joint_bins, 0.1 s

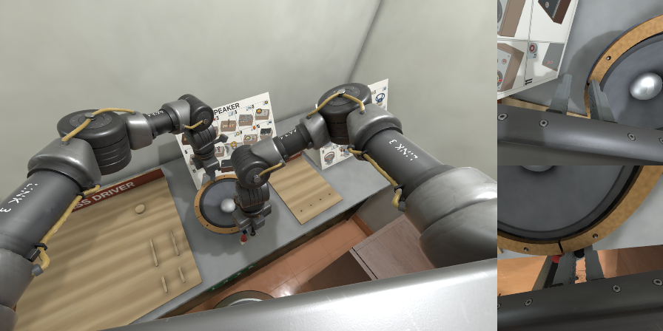R joints 81 5 -116 107 -66 -12 -15, 370 -59 106, -8 0 -100, 42 -91 -3, 14. L joints 79 0 -102 54 -73 -2 80, 589 63 128, 0 0 -100, -91 -42 0, 26. Torso joints 874. Base. Camera 122 -11 763, 61 -9 -79, -15 -99 0

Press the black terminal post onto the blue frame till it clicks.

129 128 129 130 127 128 130 0 128 128 128 129 128 128 129 60 128 128 128 128
